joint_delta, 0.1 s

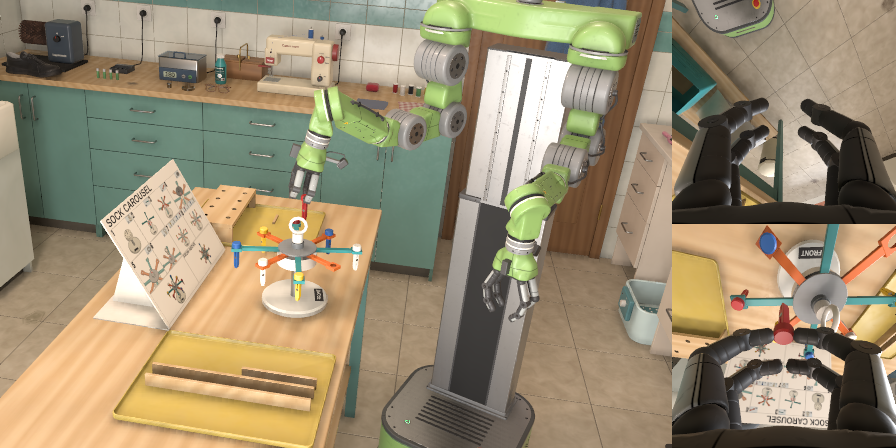R joints 16 -15 91 42 40 -135 -4, 516 -364 1121, 13 -22 -97, 82 57 -2, 17, tips 19 -16 131, 18 17 131, -18 10 128, -18 -10 128. L joints 0 -20 94 22 40 -118 -65, 505 196 1002, 0 0 -100, 27 96 0, 35, tips 18 26 147, 18 -25 147, -18 -26 147, -18 26 147. Torso joints 838. Base. Camera 1868 487 1809, -79 -43 -43, -50 86 7

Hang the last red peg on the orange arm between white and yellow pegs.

R427548476457477520557485t500503499i500496499m500502501r500498501 L500499500500501500500500i500500500m500500500r500500500 B500500500
